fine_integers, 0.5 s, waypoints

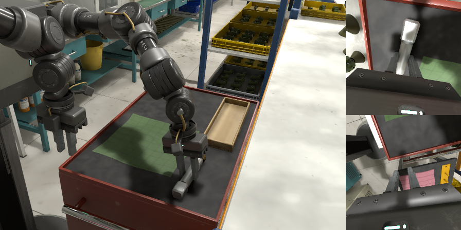R 410 -96 106, 1 0 -100, 100 5 1, 24. L 691 56 23, 20 0 -98, -98 0 -20, 27. Base. Camera 905 -576 596, -34 79 -51, 90 42 5
41003,-9550,10570,21617,22708,61,2417,69061,5559,2300,-21159,21166,-2121,2703,0,0,0

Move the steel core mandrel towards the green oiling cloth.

40986,-9525,10576,21616,22706,57,2417,68311,5888,5138,-21149,21187,-2098,18,-12,0,0
